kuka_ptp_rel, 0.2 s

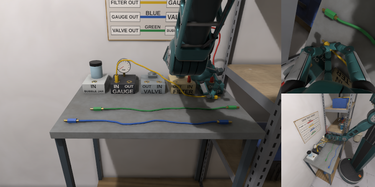R joints 45 29 54 -71 -85 -84, 279 -452 29, -34 -37 -86, 59 64 -50, 3, tips 0 -3 148, 11 6 152, -12 7 152. Torso joints 765. Base. Camera -38 253 384, 66 -61 -45, -68 -73 0

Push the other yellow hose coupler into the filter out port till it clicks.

PTP_REL {A1 0.01, A2 -0.03, A3 0.15, A4 0.01, A5 -0.03, A6 -0.11}
GRIP(0.0)
SET_thumb({thumb_x 0.0, thumb_y 2.0, thumb_z -1.8})
SET_index({index_x -2.0, index_y -1.0, index_z -2.4})
SET_middle({middle_x 2.1, middle_y -1.0, middle_z -1.9})
